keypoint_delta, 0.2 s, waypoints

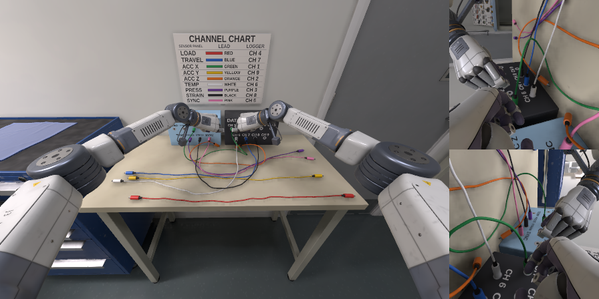R 86 325 651, -7 64 76, -99 1 -11, 11, tips 17 28 106, 18 66 108, 6 43 74, -10 40 66, -21 39 59. L -55 327 650, 5 64 77, -100 -1 8, 11, tips 18 -28 106, 18 -65 107, 7 -43 74, -10 -40 66, -22 -39 60. Base. Head 0 34. Camera 432, 0 55 83, 100 0 0

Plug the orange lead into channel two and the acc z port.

R527504479478491508471493497t500500500i500500500m500501500l499500500 L469504483531493507521494499t500500500i500500500m500500500r500499500l500500500 B500500500 E501501
